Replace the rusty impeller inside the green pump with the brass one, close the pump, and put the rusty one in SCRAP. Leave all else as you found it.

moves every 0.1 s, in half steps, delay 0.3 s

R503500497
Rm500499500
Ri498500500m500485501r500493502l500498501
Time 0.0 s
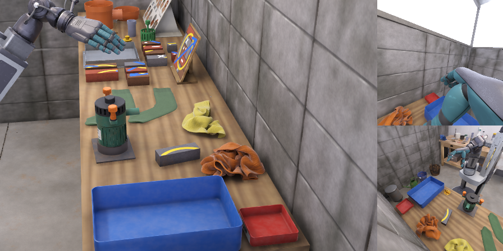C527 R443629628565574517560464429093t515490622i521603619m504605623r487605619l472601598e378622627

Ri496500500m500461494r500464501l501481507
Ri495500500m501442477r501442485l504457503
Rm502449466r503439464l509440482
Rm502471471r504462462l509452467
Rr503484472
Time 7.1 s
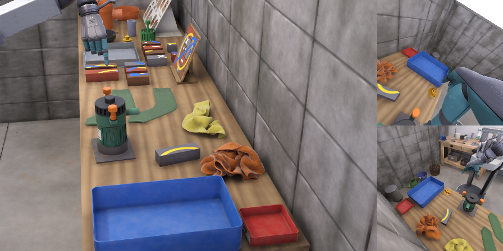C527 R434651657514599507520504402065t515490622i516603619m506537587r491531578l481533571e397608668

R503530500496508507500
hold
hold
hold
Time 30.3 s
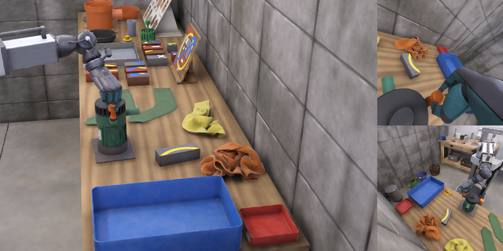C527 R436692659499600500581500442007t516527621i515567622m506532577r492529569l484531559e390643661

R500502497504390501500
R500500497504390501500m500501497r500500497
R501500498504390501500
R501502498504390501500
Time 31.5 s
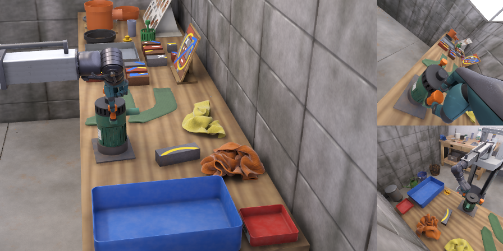C527 R437692660501600500489500599007t515528621i516567623m507533570r492528565l483531557e418643627

Rt501504499i501495499r500500499l501500500
Rt500499500i500501500r500500501l501500500
Rr499500500l500500501
R500500497500504500500t500499500r500500499l500500501
R501500498500526500500t500499500i500501500r500500499
R501500498500552500500t500497500i500503500
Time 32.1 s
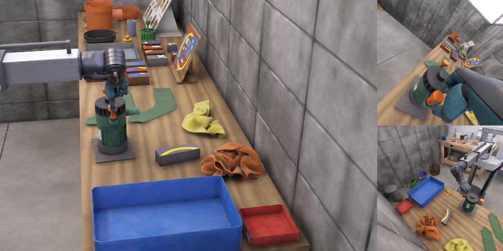C527 R437692659500600500487500599008t515527621i516569623m507533570r492528565l484531556e419643627

R498500499500578500500t500496500i500504500
R498500499499598502500t500496500m500500503r500500502l500500502
R500498497498610499500t501497500m500502506r500500503l500499505
R501498498498612499500m500502508r499502506l499501507
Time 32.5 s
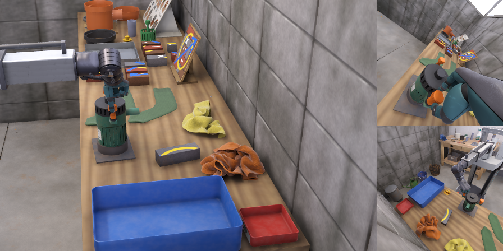C527 R437693659500600500506500600011t514526621i516571623m507533570r492528565l483531557e414644626

R501500498498612499500i499500500m500502511r499502506l500500507
R501500498498612499500m500501507r500501505l500501508
R501498498497610497500r500500504l500501506
R503498500497610497500m500501503r500501503l500502505
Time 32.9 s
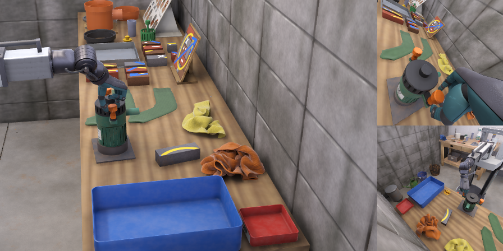C527 R436693659499600500573501568017t515522621i516574623m507534575r492529569l483530561e395643631

R503500500497610497500r500501502l500501502
R503500500497612497500m499501503r500501502l500501502
R503498500498612499500m499501503
R501498498497612500500
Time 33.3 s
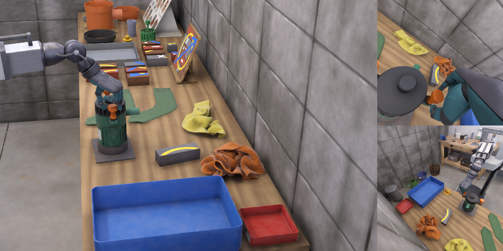C527 R436693659499600500600501494018t515521621i515574623m507535583r492530576l482532568e386643647

R503498497497612500500l500500501
R504500498497612500500
R503500500497612503500
R501498498497604503500
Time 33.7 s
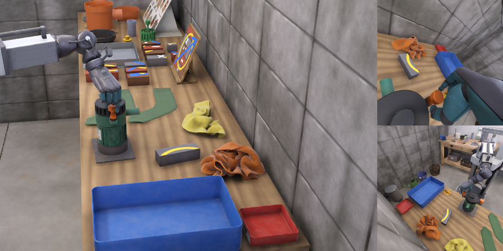C527 R436692660500600501564501423019t515521621i515574623m506536586r492531578l482532570e394643665

R501498498497566503500
hold
hold
hold
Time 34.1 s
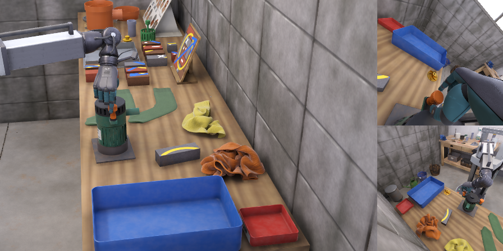C527 R436692660501600500489500401019t515521621i515574623m506536587r492531578l482532570e413643675

Rt500501501i500498500
Rt500504501i500494500
R501500498500502500500t500508500
Rt500505500i500494500
Rt500502500i501494500
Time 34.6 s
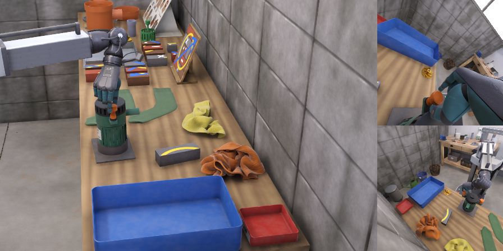C527 R436692660500600500479500402018t515521622i515573623m506536587r492531578l482532570e417643675

R503498497500496500500t500507498i501492499m500500499r500500498l501500500
R503498497502474501500t501515495i502485497m501498496r500499496l501499497
R501500498503448500500t502521492i503480495l502499496
R500500497501422498500t502519493m501498496r500499496
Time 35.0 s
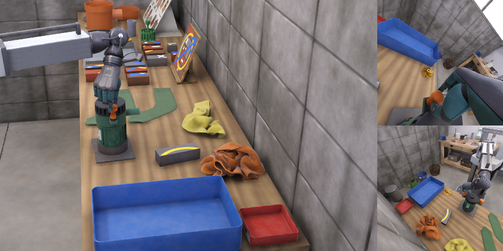C527 R436692660500600500478500402011t515526622i515568623m506536587r492531578l482532570e417643675

R500500497501402498500t502520493i503479494m500498496r500499496l502499496
R501500498501392498500i503479495m500498496r500499496l501499496
R501500498501390498500m500499496r500499496l501499496
R501500498501390498500m500499496r500499496l501500496
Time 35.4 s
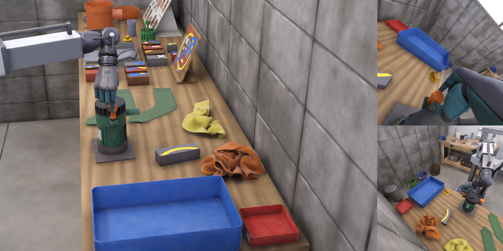C527 R436692660500600500513500401008t515527622i515566623m507534583r492530575l483531566e408643673

R500500497503388500500m500499496r500499496
R498500499503390500500m500499496r500499496l500500498
R498500499503390500500m500499496r500499496l500500498
R498500499503390500500
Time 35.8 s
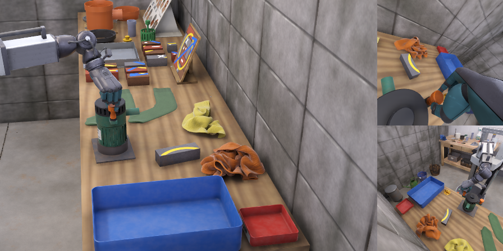C527 R437692659499600499581500441007t516527622i515566623m507533578r492529571l484530561e391643661

R498500499503390500500m500500497r500500497l500501499
R497500497504390501500
R497498497504390501500
R498498496504388501500m500501498r500500497
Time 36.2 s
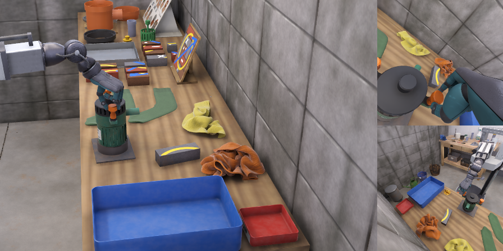C527 R437692660499600498598501518006t516527622i515566623m507532573r492528567l483530558e387643642

R498498496503388503500
R498498496503388503500
R498498496503396503500
R501498496503434503500
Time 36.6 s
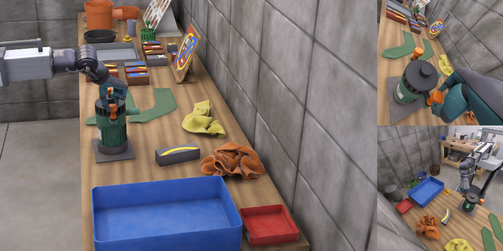C527 R437692660501600498554501584007t515527622i515566623m507532571r492528565l483531557e400643629

hold
R499498494500496503500
hold
R501500498500500500500
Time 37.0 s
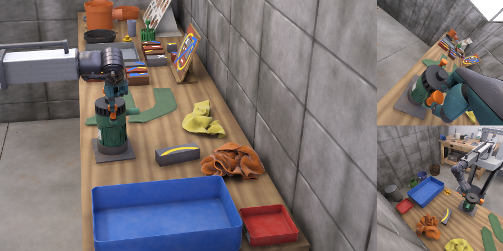C527 R437692660501600500489500599007t516527622i515566623m507533570r492528564l483531557e418643627

hold
hold
hold
R499498494t501517495i503483496
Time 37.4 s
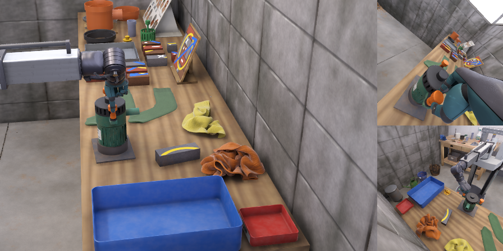C527 R437693660501600500487500599007t516527622i515566623m507533570r492528564l483531557e419643627

R499498494500500503500t500507498i501493499r500500499l501500500
Rt500499500i499500500r500500501l500500501
R499498494499504502500i500501500r499500500l500500501
R501498496500526500500t500499500r500500499l500500501
R500498497500552500500t500499500i500499500r500500499l500500499
R500500497500580500500t501497500i500501500
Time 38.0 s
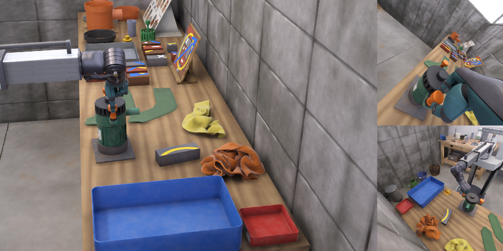C527 R437692660500600500487500599009t515526622i515567623m507533570r493528565l483531557e419643627

R501500498500598500500t500494500i499505500m500500503r500500503l500500502
R500500497498608499500t500495500i500506500m500500506l500500505
R500500497498610499500t500498500i500505500m499502511r499502508l500501510
R500500500498612499500i500501500m500502507r499501506l500501506
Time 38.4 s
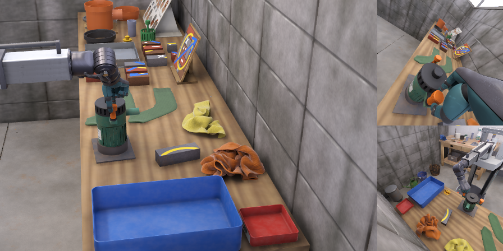C527 R437692660500600500522500598011t515525622i515569623m507533570r492528565l483531557e410643626

R500500500498610499500m500501503r499501505
R501500498498612499500m500501503r500501503l500501502
R503500500498612499500r500501503l500501503
R503498500497612497500m500501503r500501503
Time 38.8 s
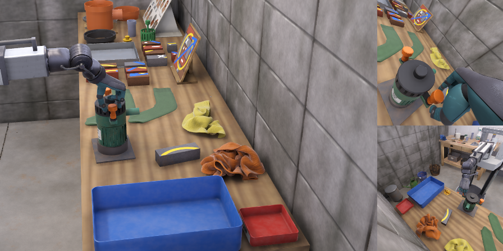C527 R436692659499600500585501552019t515521622i515575623m506534580r492529572l482531564e391643634

R503498500496612499500m500501503r500501503l500500505
R501500498497610500500m500501503
R501500498497610500500l500500502
R501500498497612500500m500501502
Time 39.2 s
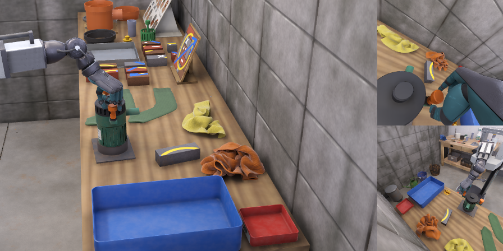C527 R436692659499600501596501473018t515521622i515574623m507535582r492530576l482532567e387643652

R503500500496612502500
R503500500497612503500l500500501
R503498500497604503500
R501498498497566503500
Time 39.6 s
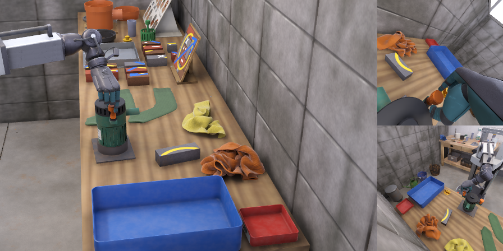C527 R436692659501600501547501412019t515521622i515574623m507536585r492531578l482532570e398643669

hold
hold
R501500498
R501500498500502500500
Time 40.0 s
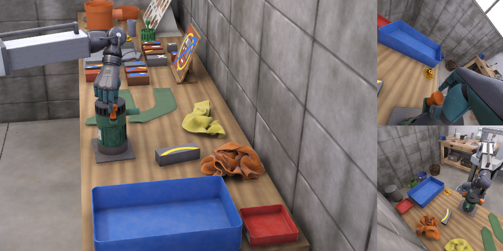C527 R437692659501600500481500402019t515521622i515574623m507537586r492531578l482532571e416643675

hold
Rt499503500i500492499
Rt500507500i501490499
Rt500510500i501493499
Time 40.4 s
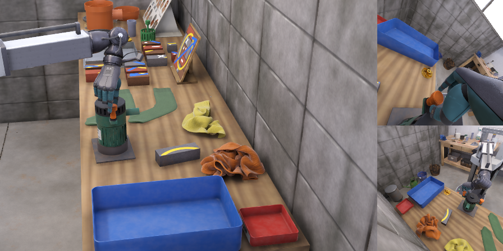C527 R436692659500600500478500402019t515521622i515574623m507537586r492531578l482532571e417643675

Rt500504500i500501500
Rt500502499i500499500r500500499
Rt501509497i501490499m500498497r500499497l501500497
R503500497502486501500t502516494i503482496m500498496r500499496l502499496
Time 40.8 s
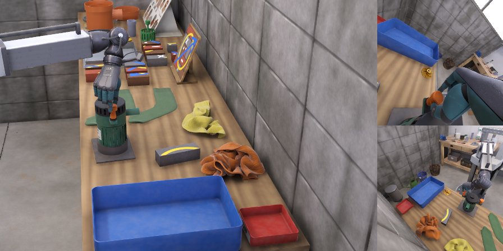C527 R436692659500600500478500402012t515525622i515567623m507537586r492531578l482532571e417643675

R503500497502464501500t502518494i503481495m500498496r500499496
R501500498501438498500t502520494i503480495m500498496r500499496l502499496
R501500498501412498500m500498496r500499496l501499496
R500500497501398498500m500499496r500499496l501499496
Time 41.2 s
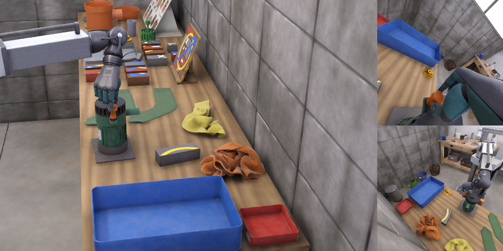C527 R437692660499600500485500401009t515527621i515566623m507535583r492530576l483531567e416643675

R501500496501394498500m500499496r500499496l501499496
R503500497501394498500t501519494m500499496r500499496l501500497
R501502498503392500500m500499496r500499496
R500502497503392500500m500499496r500499496l500501498
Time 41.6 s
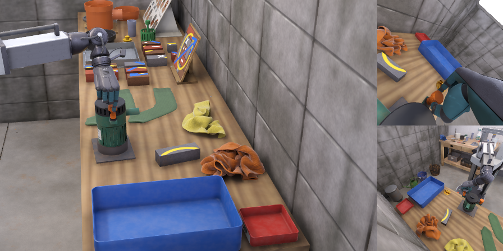C527 R436692660500600500548500413007t516527622i515566623m507533579r492529572l484530563e401643670

R500502497503394500500m500499496r500500496
R500502497503394500500
R501500498503394500500t499518494m500500497r500500497l500501498
R501500498503392500500
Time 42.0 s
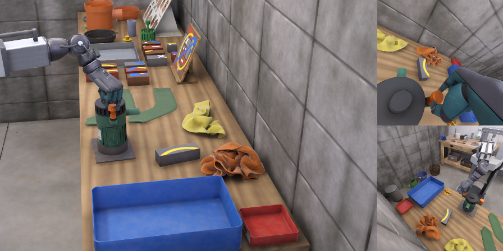C527 R437692660499600499596501474007t517528622i515567623m507532574r492528568l484530559e388643655

R500500497504392501500
R501500496504394501500t501518494r500501498
R503500497504394501500
R503500497503392503500
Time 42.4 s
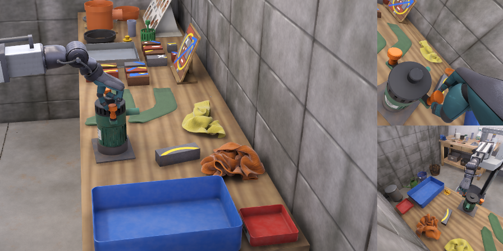C527 R436692660500600498587501550006t515528622i515567623m507532571r492528565l483531557e389643638

R501498496503392503500
R503496497503416503500
R503494497502460504500
R500494497502488504500
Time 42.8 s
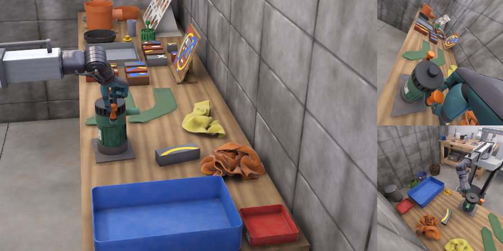C527 R437692660501600498526501597007t515528622i515567623m507532571r492529564l483531556e405643628

hold
hold
hold
R501484498500508500500
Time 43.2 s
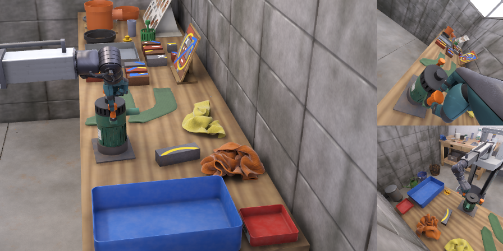C527 R436691659501600500498500600007t515528622i515567623m507532571r492529564l483531556e416642627

R503470497500514500500
R502464491500524500500
R503466484500530500500
R506480471500534500500
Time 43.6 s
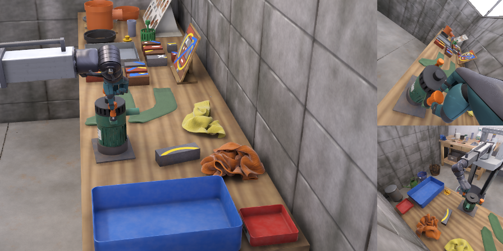C527 R437689659500600500502500600006t514528622i515567623m507532571r492529564l483531556e416641627

R508500462500536500500
R506522464500536500500t503518494i503479495
R504538473500536500500
R505546481500536500500
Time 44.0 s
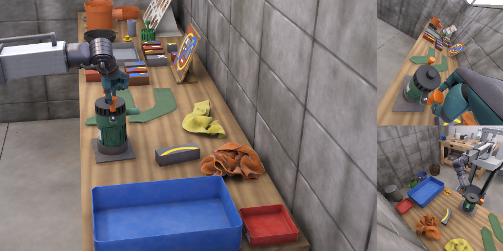C527 R437684655500600500524500597006t514528622i515567623m507532571r492529564l483531556e411636624

R504550485500536500500
R503552487500534500500
R501554486500534500500
R503554484498536499500
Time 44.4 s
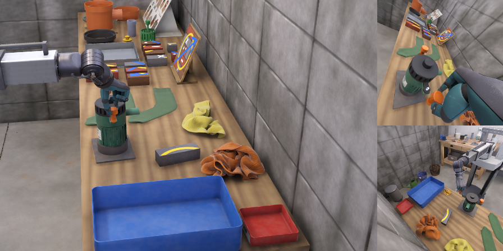C527 R439692650500600500549500587007t515527622i515566623m507532570r492529564l483531556e404642620

R503552487498536499500
R503552487500536500500
R503552484500536500500
R503552484498536499500
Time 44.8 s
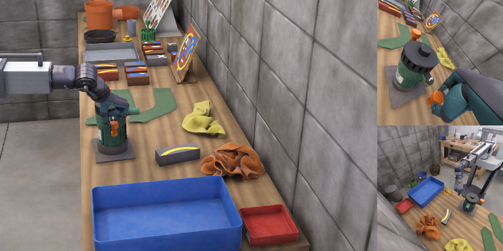C527 R439704647500600500570500571007t515527622i515566623m507532570r492529564l483531556e398652620

R503552487498534499500
R503552487500536500500
R503552487500536500500
R503552487498534499500
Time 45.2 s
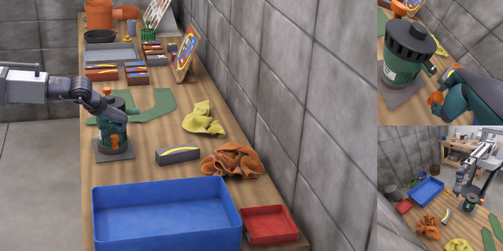C527 R440715645500600500587500550007t515527622i515566623m507532570r492529564l483531556e394661622

R502550491497530500500
R502544494499524502500
R501536496500518500500
R500520497500510500500
